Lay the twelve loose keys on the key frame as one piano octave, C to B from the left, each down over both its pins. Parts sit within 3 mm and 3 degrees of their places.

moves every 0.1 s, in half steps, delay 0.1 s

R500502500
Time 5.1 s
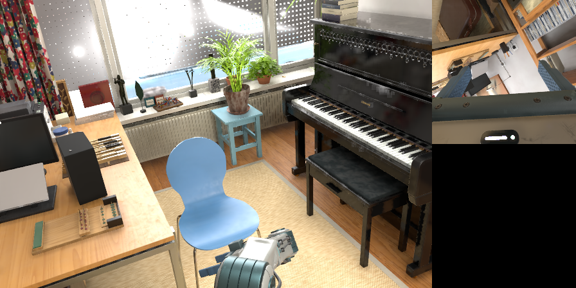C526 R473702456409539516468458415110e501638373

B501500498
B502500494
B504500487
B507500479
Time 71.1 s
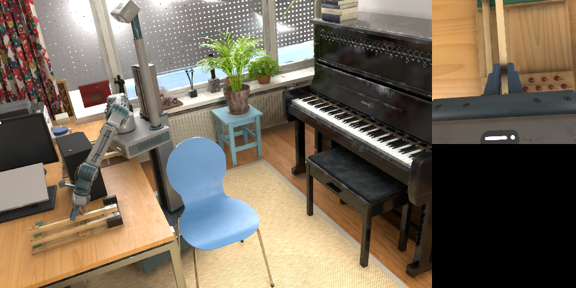C526 R313743585452586481463500593010e362659675

R500512500
R500514500
R500514500
R499514502
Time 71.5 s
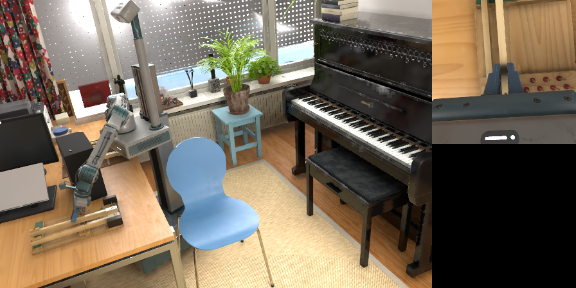C526 R314746585453586481463500593010e361660675

R499512502
R499512502
R498514499
R498514499
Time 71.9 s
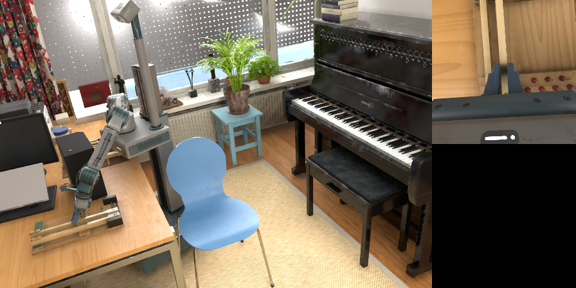C526 R314748585453586481463500593010e362662674

R500512500500500500500
R499512502
R500510500
R500508500
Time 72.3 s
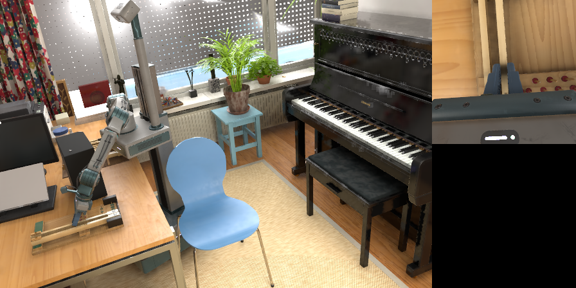C526 R314751585453586481463500593010e361664674

hold
hold
R499504502500500500510
R499502502500500500506
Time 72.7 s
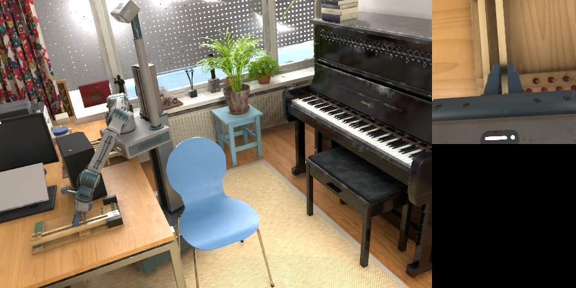C526 R314751585453586481463500593010e361664674

R500502500
hold
R498498499
R498488499
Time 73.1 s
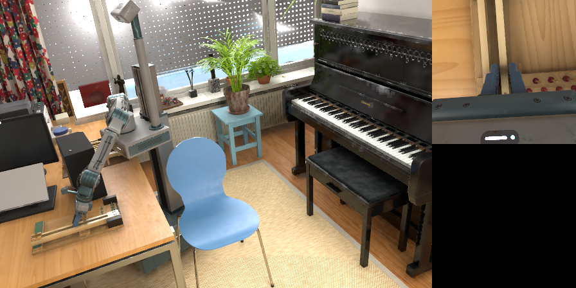C526 R314751585453586481463500593016e361664674

R501474503
R505456504
R509440504
R517436506
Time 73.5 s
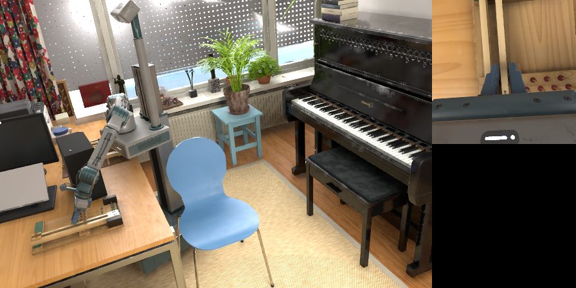C526 R314746586453586481463500593016e362660675

R522446509
R518464509
R509480505
hold
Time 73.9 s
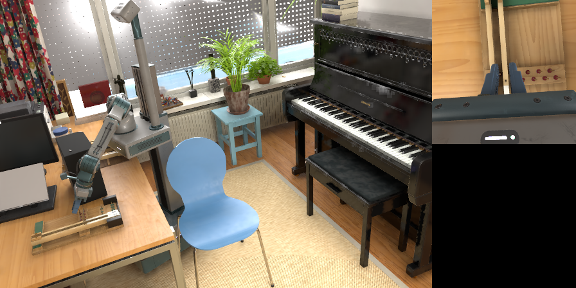C526 R318734587453586481463501593016e365651678

R500498500
hold
hold
R500502500 B499500500
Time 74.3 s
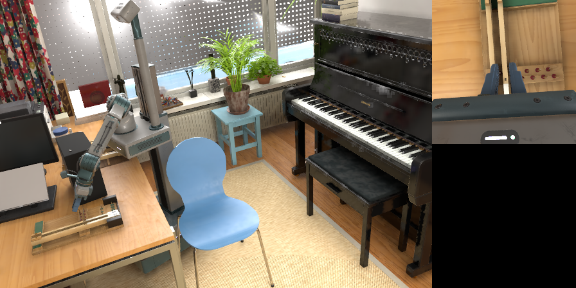C526 R318733587453586481463500593016e365650678

B494500500
B486500500
B478500499
B470500499
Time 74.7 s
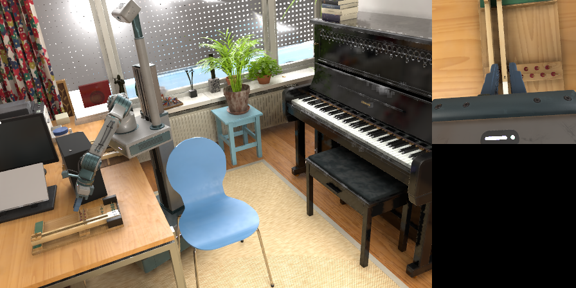C526 R320733589453586481463500593016e367651680

B463500498
B456500498
B450500497
B444500497
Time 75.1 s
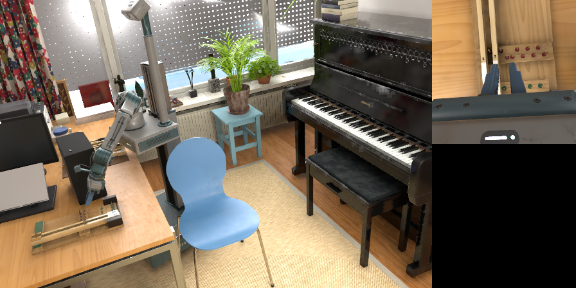C526 R331733599453586481463500593016e379651690

B440500497
B436500497
B432500496
B430500496
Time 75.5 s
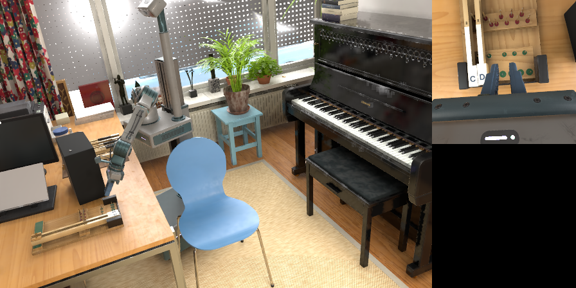C526 R350733615452586481464500593016e398651706

B429500496
B429500497
B429501496
B431501497
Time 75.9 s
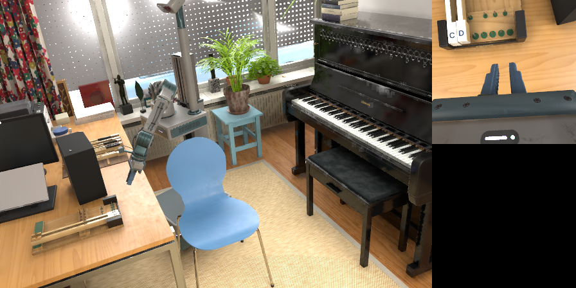C526 R372733635452586482465500594016e421651725

B433500498
B437500500
B441500498
B446500497
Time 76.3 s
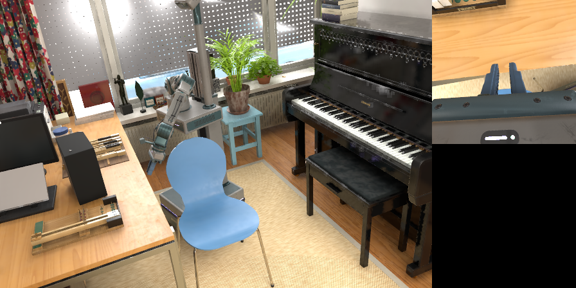C526 R393733654452586482466500594016e443651743

B451500497
B458500498
B465500498
B473500499
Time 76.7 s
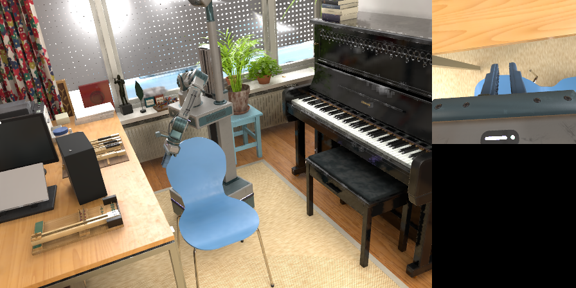C526 R409732667452586483467500594016e459651756

B481500499
B489500500
hold
hold
